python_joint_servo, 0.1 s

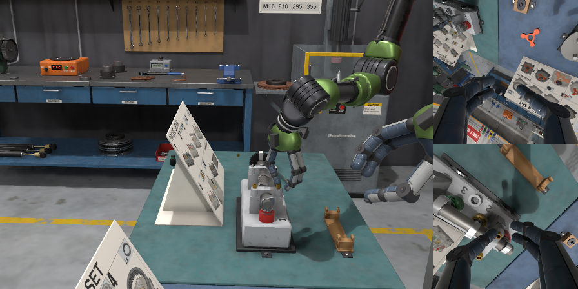R joints -48 24 71 -35 -95 -90, 471 141 163, -6 7 -100, -71 70 9, 22, tips 0 -23 147, 12 17 146, -12 17 147. L joints 62 11 116 15 -95 -125, 409 573 357, 62 -33 -72, -1 91 -42, 36, tips 0 27 145, 12 -26 146, -12 -26 146. Torso joints 768. Base. Camera 601 1117 585, 4 -95 -32, -100 -5 1
right.servo_j([-0.844, 0.411, 1.247, -0.613, -1.666, -1.574])
right.gripper.move(0.022)
right.move_thumb(0.000, -0.023, 0.147)
right.move_index(0.012, 0.017, 0.146)
right.move_middle(-0.012, 0.017, 0.147)
left.servo_j([1.087, 0.200, 2.025, 0.265, -1.662, -2.183])
left.gripper.move(0.036)
left.move_thumb(0.000, 0.027, 0.145)
left.move_index(0.012, -0.026, 0.146)
left.move_middle(-0.012, -0.026, 0.146)
torso.move(0.768)
base.move(0.000, 0.000, 0.000)

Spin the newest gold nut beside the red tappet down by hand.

right.servo_j([-0.833, 0.373, 1.305, -0.608, -1.612, -1.689])
right.gripper.move(0.015)
right.move_thumb(0.000, -0.015, 0.145)
left.move_thumb(0.000, 0.026, 0.145)
left.move_index(0.012, -0.026, 0.147)
